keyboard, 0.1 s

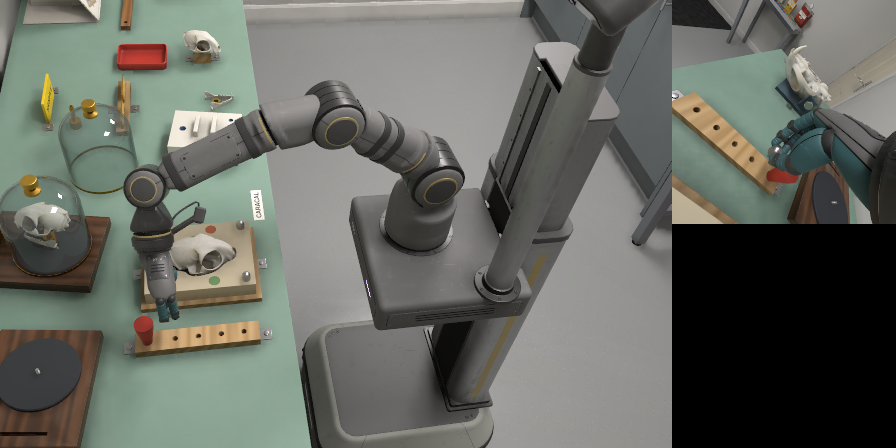R -202 981 648, 0 100 -1, 17 -1 -99, 7, tips 12 29 104, 21 50 106, 5 47 105. Base. Camera 1079, 6 75 66, 100 -8 0

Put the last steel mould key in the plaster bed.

> a5 r1 w21 x7
